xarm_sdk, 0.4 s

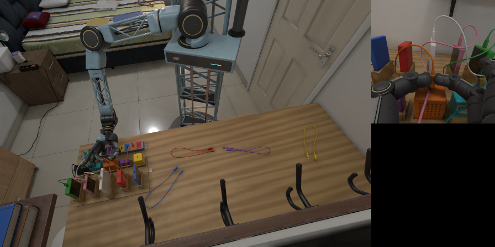R 663 -329 117, 89 45 -8, 46 -89 4, 1, tips 0 -14 157, 30 96 176, 0 10 160, -30 96 175. Camera 904 253 1016, -54 -21 -81, -31 95 -4
arm.set_servo_cartesian([662.8, -329.4, 117.4, 154.7, -84.9, 52.6])
arm.set_gripper_position(5)
arm.move_thumb(0.0, -13.9, 157.3)
arm.move_index(30.3, 95.8, 175.8)
arm.move_middle(0.0, 10.3, 160.3)
arm.move_ring(-30.3, 96.0, 175.0)

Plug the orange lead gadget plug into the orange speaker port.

arm.set_servo_cartesian([662.5, -327.1, 120.7, 182.3, -85.2, 25.1])
arm.set_gripper_position(0)
arm.move_thumb(0.0, 5.2, 144.1)
arm.move_index(30.3, 95.5, 175.9)
arm.move_middle(0.0, -20.7, 136.4)
arm.move_ring(-30.3, 94.3, 175.8)
